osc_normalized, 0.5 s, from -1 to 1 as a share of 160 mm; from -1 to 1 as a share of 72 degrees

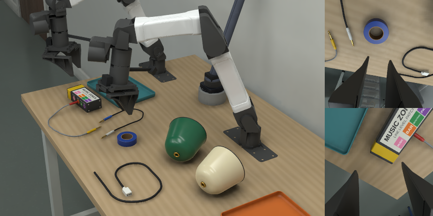R 411 -262 105, 0 6 -100, 64 77 4, 75. L 388 111 120, 19 7 -98, -10 99 5, 34. Camera 993 1406 926, -43 -76 -49, -87 49 0

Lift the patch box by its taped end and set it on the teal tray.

[0.005, 0.062, -0.133, 0.013, 0.039, -0.369, -1.00, -0.063, -0.708, -0.163, 0.029, -0.119, 0.085, 0.10]
